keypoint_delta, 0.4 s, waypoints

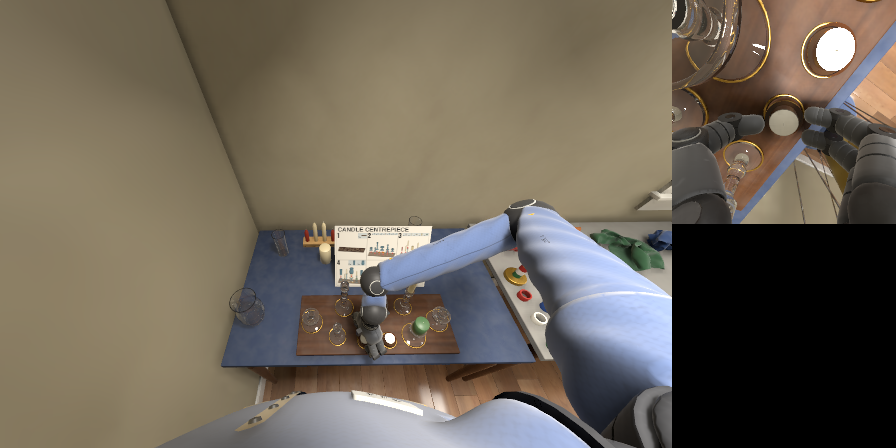R 110 937 262, 0 100 0, 49 0 -87, 46, tips 0 -35 159, 15 33 160, -15 33 160. Base. Camera 984, 0 74 68, 100 0 0

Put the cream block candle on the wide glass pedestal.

R500487500499501504501501495t500500500i500501500m500501500 B500500500
